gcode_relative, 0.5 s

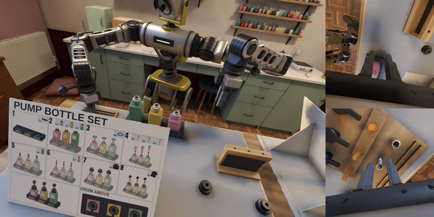R 498 -138 63, 0 0 -100, -43 -90 0, 28. L 300 359 223, 1 0 -100, 95 33 0, 23. Base. Camera 837 343 533, -73 -30 -62, -45 88 11

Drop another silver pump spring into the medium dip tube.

T1 G91 G1 X0.1 Y0.0 Z-0.8 A0.0 B0.0 C0.0 S11.9
